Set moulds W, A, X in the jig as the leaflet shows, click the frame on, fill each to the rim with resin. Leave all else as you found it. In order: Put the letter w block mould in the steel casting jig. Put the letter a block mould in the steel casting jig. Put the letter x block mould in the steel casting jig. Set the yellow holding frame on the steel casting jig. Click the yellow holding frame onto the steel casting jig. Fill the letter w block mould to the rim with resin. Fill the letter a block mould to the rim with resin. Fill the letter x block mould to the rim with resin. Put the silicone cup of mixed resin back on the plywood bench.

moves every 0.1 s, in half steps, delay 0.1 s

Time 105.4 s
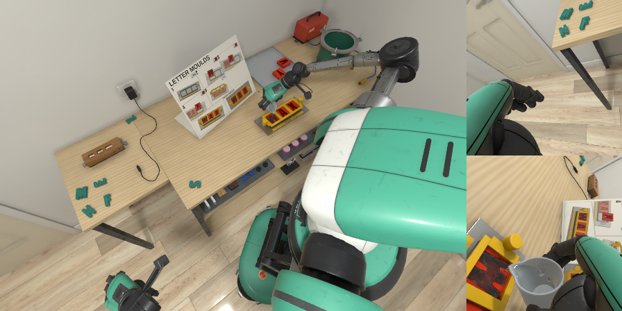C562 R537708429485596526413500450038t515520624i524573625m506574625r490543556l478542551e620616390 L426686245500600500592500462096t515512623i521394624m504394625r487393622l472396602e504683190

R496496504475502486500
R494496504471500484500
R496498504475500486500
R498498502483500491500
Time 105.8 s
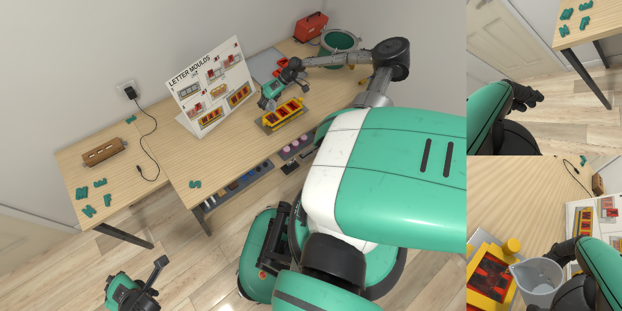C562 R536708429493599511413499451038t515520624i524573625m506574625r490543556l478542551e616618393 L426686245500600500592500462096t515512623i521394624m504394625r487393622l472396602e504683190

hold
hold
hold
hold
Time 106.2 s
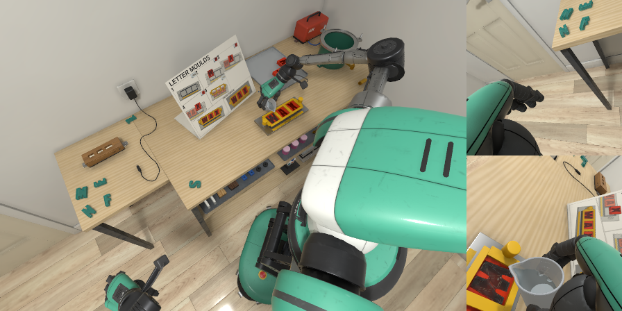C562 R536708429496600505413499451038t515520624i524573625m506574625r490543556l478542551e614619395 L426686245500600500592500462096t515512623i521394624m504394625r487393622l472396602e504683190

hold
hold
hold
hold
